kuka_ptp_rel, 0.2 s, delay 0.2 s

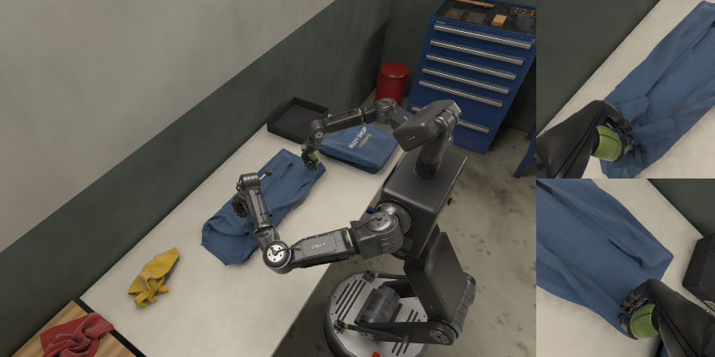R joints 78 37 -94 80 77 -74 46, 512 -193 54, -51 -1 -86, 86 0 -51, 1, tips 16 43 122, 21 58 125, 4 59 124, -12 55 122, -28 57 109. L joints 66 41 -61 85 62 -85 29, 553 232 134, -32 4 -95, -94 14 32, 1, tips 17 -42 122, 21 -57 125, 4 -58 124, -12 -55 122, -27 -57 109. Torso joints 437. Base. Camera -96 884 1294, 44 -53 -73, -80 -60 -6

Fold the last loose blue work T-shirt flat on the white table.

R: PTP_REL {A1 -0.31, A2 -1.87, A3 0.28, A4 -4.00, A5 1.75, A6 -1.25, A7 -2.53}
R: GRIP(0.0)
L: PTP_REL {A1 0.61, A2 -3.09, A3 -0.34, A4 -6.97, A5 0.68, A6 1.33, A7 -5.33}
L: GRIP(0.3)
